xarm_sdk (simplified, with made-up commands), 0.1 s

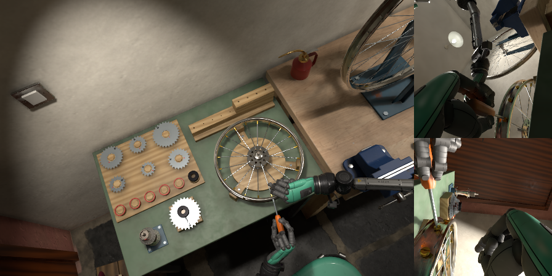R 553 -23 148, 83 36 -42, -25 92 31, 0, tips 21 44 80, 18 48 124, 6 44 75, -10 40 66, -23 39 60. L 446 18 56, 91 -37 20, 41 69 -59, 11, tips 16 -32 124, 23 -59 125, 7 -58 125, -10 -43 56, -22 -42 50. Base. Camera 387 207 1181, 39 -13 -91, -54 -83 -11
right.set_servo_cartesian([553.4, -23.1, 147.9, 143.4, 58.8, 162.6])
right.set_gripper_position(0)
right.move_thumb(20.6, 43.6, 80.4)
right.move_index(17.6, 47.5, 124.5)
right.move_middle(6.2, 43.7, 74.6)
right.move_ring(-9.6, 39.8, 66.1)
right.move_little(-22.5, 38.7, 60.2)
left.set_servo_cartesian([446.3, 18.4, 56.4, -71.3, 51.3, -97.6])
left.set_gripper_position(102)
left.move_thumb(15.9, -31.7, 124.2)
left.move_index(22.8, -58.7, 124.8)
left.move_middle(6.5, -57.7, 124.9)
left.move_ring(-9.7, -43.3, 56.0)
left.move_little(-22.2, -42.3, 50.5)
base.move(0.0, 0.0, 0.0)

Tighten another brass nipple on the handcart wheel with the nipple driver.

right.set_servo_cartesian([553.7, -23.2, 147.7, 143.5, 58.8, 162.6])
right.move_thumb(20.6, 43.7, 79.9)
right.move_index(17.3, 48.1, 124.3)
right.move_middle(6.2, 43.7, 74.5)
right.move_ring(-9.7, 40.0, 66.7)
right.move_little(-22.5, 38.7, 60.1)
left.set_servo_cartesian([445.9, 16.6, 57.8, -52.2, 72.8, -74.8])
left.set_gripper_position(0)
left.move_thumb(18.2, -52.0, 117.1)
left.move_index(20.8, -46.4, 119.8)
left.move_middle(5.9, -50.5, 121.7)
left.move_ring(-9.8, -43.4, 56.0)
left.move_little(-21.9, -42.4, 50.4)
base.move(-0.1, 0.0, 0.0)
